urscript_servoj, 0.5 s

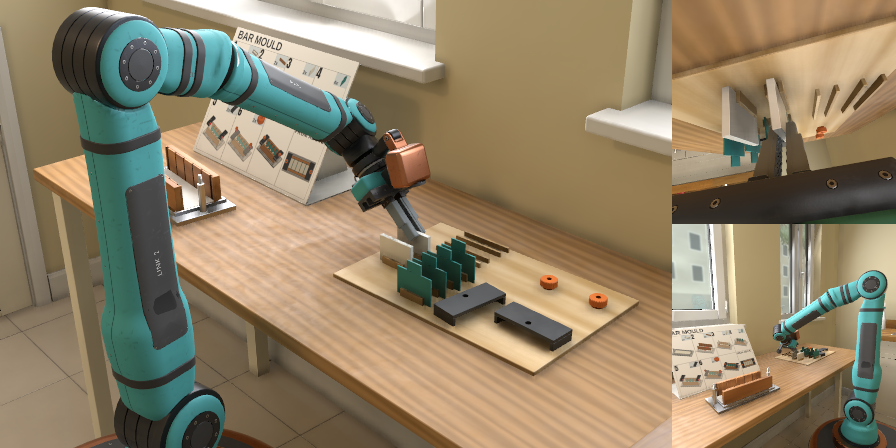R joints -24 -7 128 -49 75 119, 537 30 839, 19 -71 -67, 97 26 0, 7. Camera -245 -1209 1561, 41 80 -43, 88 -47 -3
servoj([-0.4120, -0.1139, 2.2267, -0.8563, 1.3141, 2.0783])
rq_move(239)

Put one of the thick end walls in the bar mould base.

servoj([-0.5067, -0.2223, 2.1420, -0.8271, 1.4139, 1.9030])
rq_move(255)
